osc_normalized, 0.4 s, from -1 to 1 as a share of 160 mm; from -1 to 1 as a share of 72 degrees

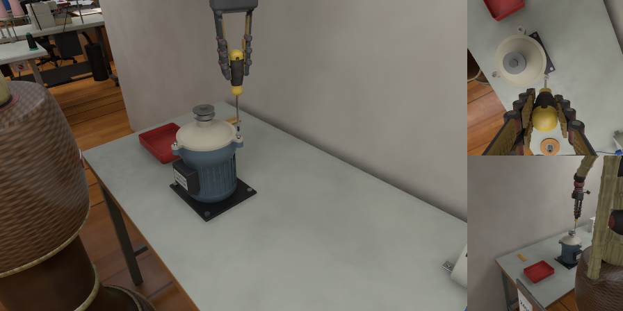R 579 -154 384, -1 0 -100, 98 -20 -1, 31. Base. Camera 278 -806 623, 33 76 -55, 90 -43 -5

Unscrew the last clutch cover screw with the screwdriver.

[-0.008, 0.012, 0.000, -0.001, 0.000, -0.686, 1.00, 0.000, 0.000, 0.000]
